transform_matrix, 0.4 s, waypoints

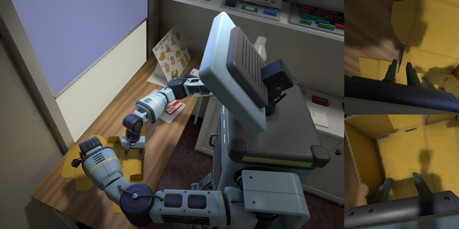R 445 -52 17, -5 28 -96, 98 18 0, 56. L 540 82 72, -9 -1 -100, 18 -98 0, 24. Base. Camera 256 494 987, 3 -67 -74, -99 -14 8
right matrix: -0.171 0.984 -0.047 0.445 0.943 0.177 0.283 -0.052 0.287 0.004 -0.958 0.017; gripper: 0.056
left matrix: 0.981 0.176 -0.088 0.540 0.175 -0.984 -0.014 0.082 -0.089 -0.002 -0.996 0.072; gripper: 0.024
base: 0.000 0.000 0.000

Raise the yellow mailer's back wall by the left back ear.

right matrix: -0.172 0.984 -0.045 0.443 0.944 0.177 0.280 -0.053 0.283 0.006 -0.959 0.003
left matrix: 0.980 0.176 -0.087 0.540 0.176 -0.984 -0.014 0.082 -0.088 -0.002 -0.996 0.055; gripper: 0.019
